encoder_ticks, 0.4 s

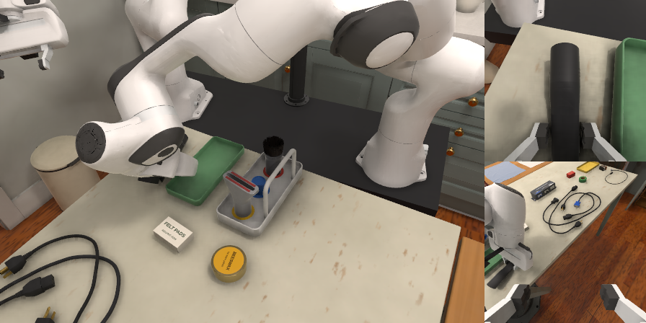R joints -25 -38 9 156 68 51 87, 477 -381 261, 59 51 -63, 62 -78 -6, 80. L joints 15 42 36 99 11 69 52, 400 -128 17, -64 -10 -76, -16 99 0, 36. Camera 855 353 599, -63 -37 -69, -45 89 -6
1769,1618,2153,3825,2818,2629,3033,80,2219,2525,2462,3171,2168,2832,2641,36

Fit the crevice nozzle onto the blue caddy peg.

1769,1618,2153,3825,2818,2629,3033,80,2217,2517,2464,3172,2171,2839,2643,0
